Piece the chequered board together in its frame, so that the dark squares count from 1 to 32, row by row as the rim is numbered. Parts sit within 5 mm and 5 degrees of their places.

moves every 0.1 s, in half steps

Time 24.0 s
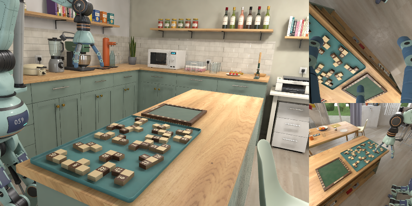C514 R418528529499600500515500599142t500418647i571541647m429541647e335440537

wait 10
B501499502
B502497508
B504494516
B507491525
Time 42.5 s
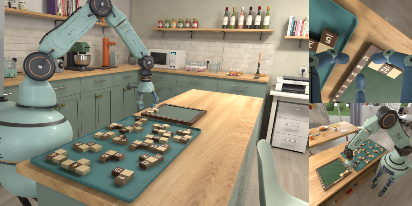C514 R488587560502600503551497586045t500470632i527515633m474515632e434463534

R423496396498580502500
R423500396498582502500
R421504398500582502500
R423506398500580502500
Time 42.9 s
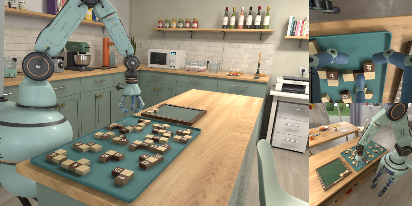C514 R471588537502600501591497541045t500470632i527515633m474515632e425452524

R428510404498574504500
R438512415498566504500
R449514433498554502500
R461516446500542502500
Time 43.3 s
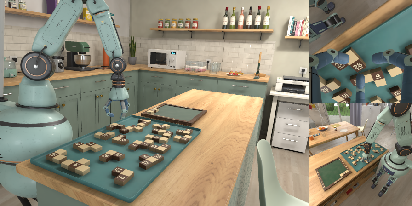C514 R459590520501600500600499495045t500470632i527515633m474515632e422448518

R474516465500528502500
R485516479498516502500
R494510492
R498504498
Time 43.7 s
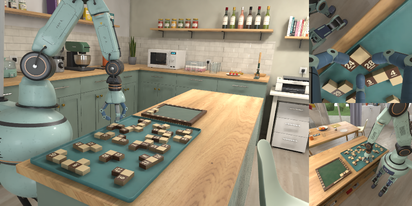C514 R456593516500600500599500484045t500470632i527515633m474515632e423449516

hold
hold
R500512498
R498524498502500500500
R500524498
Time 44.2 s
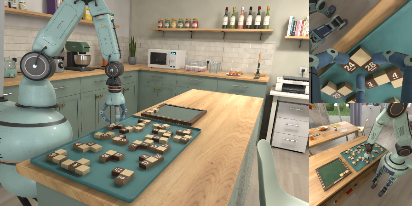C514 R456595515500600500599500485045t500470632i527515633m474515632e426450516

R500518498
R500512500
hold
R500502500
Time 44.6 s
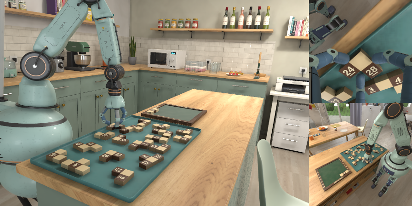C514 R456598515500600500599500485045t500470632i527515633m474515632e429452517

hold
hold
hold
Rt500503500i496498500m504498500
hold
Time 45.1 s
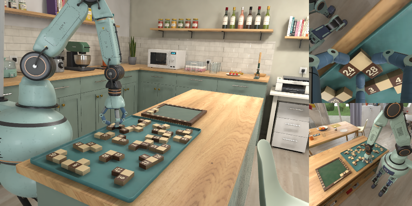C514 R456598515500600500599500485042t500471632i525515633m475514632e429452517

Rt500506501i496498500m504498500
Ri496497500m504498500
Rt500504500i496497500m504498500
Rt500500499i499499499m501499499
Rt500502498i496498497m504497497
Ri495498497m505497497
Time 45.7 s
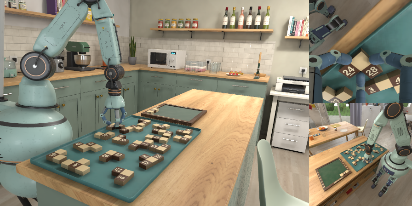C514 R456598515500600500599500485036t500474633i523513633m478513633e429452517

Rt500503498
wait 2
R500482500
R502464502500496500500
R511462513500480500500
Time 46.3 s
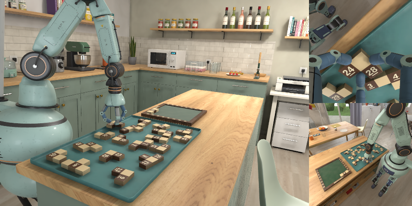C514 R456596515500600500599500485036t500474633i523513633m478513633e425450516

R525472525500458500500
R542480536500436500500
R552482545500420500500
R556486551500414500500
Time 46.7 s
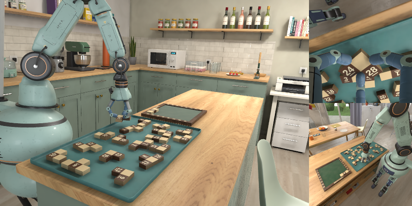C514 R463590521500600501597500522036t500474632i523513633m478513633e423449518

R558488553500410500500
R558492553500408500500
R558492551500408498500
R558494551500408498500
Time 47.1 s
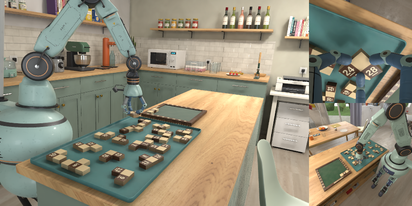C514 R475587533499600500561500579036t500474632i523513633m478513633e428453522

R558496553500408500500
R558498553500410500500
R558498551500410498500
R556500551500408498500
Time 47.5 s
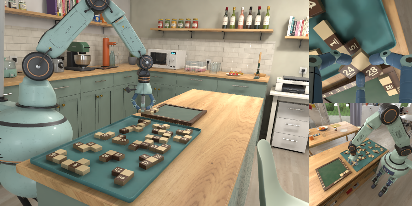C514 R489586546499600500488500599036t500474632i523513633m478513633e434459527

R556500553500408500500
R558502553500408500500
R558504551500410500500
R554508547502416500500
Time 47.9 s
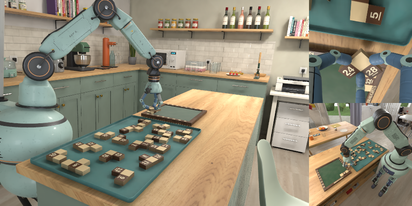C514 R502587557499600499427499568036t500474632i523513633m478513633e441468533

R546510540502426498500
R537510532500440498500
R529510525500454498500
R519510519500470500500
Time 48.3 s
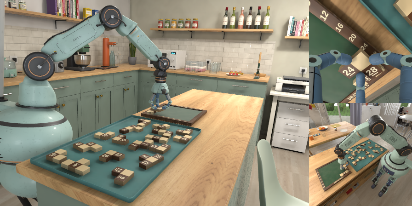C514 R510589565499600499404499528036t500474632i523513633m478513633e446476536

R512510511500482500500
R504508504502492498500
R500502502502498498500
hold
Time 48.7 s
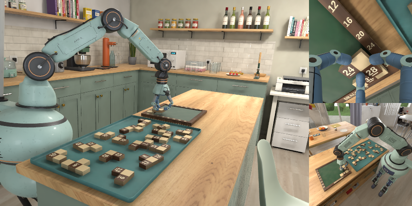C514 R511591566499600500402499519036t500474632i523513633m478513633e447478537

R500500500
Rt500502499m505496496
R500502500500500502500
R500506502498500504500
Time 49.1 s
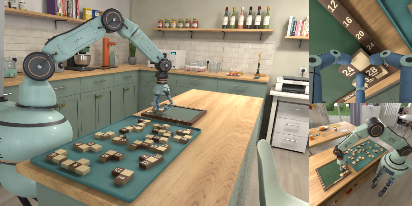C514 R511591566498600500402498519036t500473633i523513633m477513632e447478537

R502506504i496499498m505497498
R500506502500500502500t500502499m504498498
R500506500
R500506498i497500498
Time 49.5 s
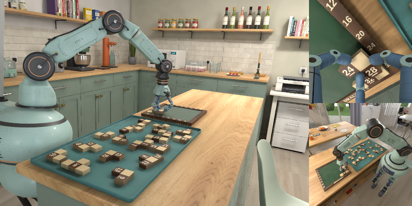C514 R511593567497600499402497519036t500474633i522513633m477513632e448480538

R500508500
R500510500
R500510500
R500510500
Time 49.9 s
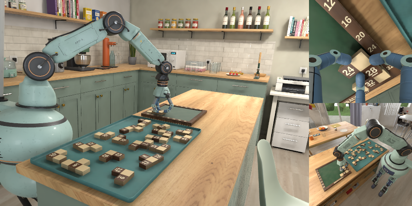C514 R511595567497600499402497519037t500474632i523513632m477513632e449481538

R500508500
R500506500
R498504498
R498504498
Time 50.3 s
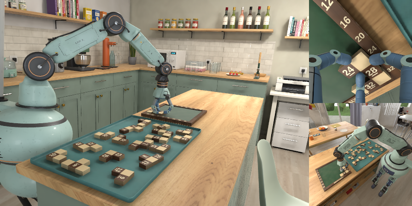C514 R511596567497600499402497519037t500474632i523513632m477513632e449481538

R498502498
hold
R500500500
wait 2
Rt500501499i498499499
Rt500501500i499500500m501499500
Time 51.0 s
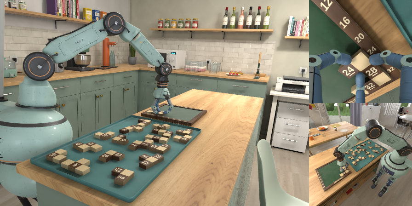C514 R511596566497600499402497519037t500474632i523513632m477513632e449481538

Rt500499500i501501500m499501500
Rt500497500i503502500m497502500
Rt500495500i504502500m496502500
hold
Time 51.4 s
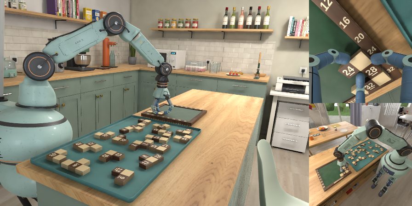C514 R511596566497600499402497519043t500470633i525515632m474514633e449481538

Ri502501500m498501500
Rm499501500
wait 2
R500498500
R500486500
R500472498500502500500
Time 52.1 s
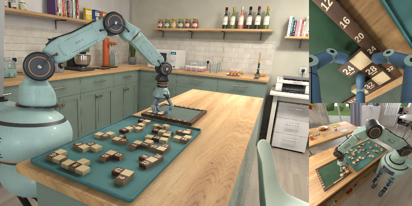C514 R511595566497600499402497519046t500469633i527515632m473515633e449481538

R499468486500520500500
R499474470500542500500
R500480452500564500500
R501484440500582500500
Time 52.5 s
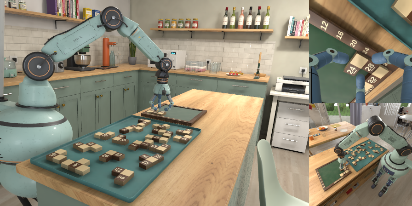C514 R511589560497600500412498547046t500469633i527515632m473515633e447475534

R499488436500590500500
R499492436500592498500
R501496436500594498500
R501498434500596500500
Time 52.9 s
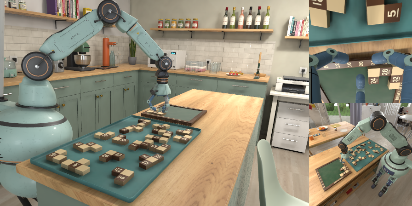C514 R511587546499600502463498593046t500469633i527515632m473515633e446470527

R501500434500594500500
R499502434498594500500
R499504434498594502500
R501508436500592500500
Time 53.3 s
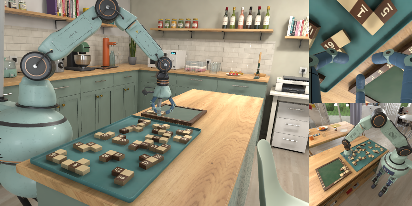C514 R511588532500600501533499594046t500469633i527515632m473515633e446468520

R499510440500584500500
R500510448500574500500
R500514458498562500500
R500516468498548502500
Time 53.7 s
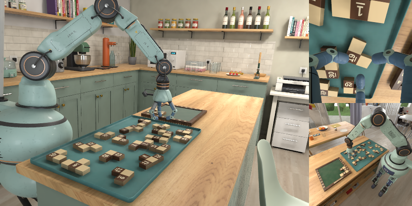C514 R511590520500600501579499561046t500469633i527515632m473515633e448468515

R501514480500532500500
R501512488500518500500
R500508494500508500500
hold
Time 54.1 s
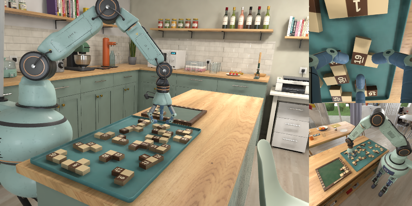C514 R511593517500600500588500548046t500469633i527515632m473515633e449469514

hold
hold
R500512500
R500524500
